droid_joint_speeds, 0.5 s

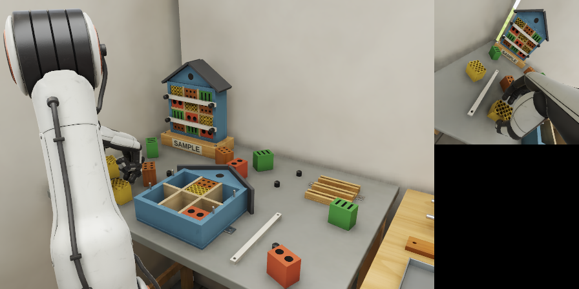R joints -71 15 105 -60 58 73, 356 517 882, 0 0 -100, 99 14 0, 53, tips 22 29 177, 33 104 178, 9 103 178, -14 57 94, -31 55 84. Torso joints 392. Base. Camera -73 -354 1384, 63 67 -39, 73 -69 -2

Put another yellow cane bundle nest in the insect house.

[0.00, 0.01, 0.01, -0.01, -0.02, 0.03, 0.72, 0.000, 0.012, 0.000, 0.000, -0.013, 0.000, 0.000, -0.016, 0.000, 0.000, 0.000, 0.000, 0.000, 0.000, 0.000, 0.000, 0.000, 0.000, 0.000]
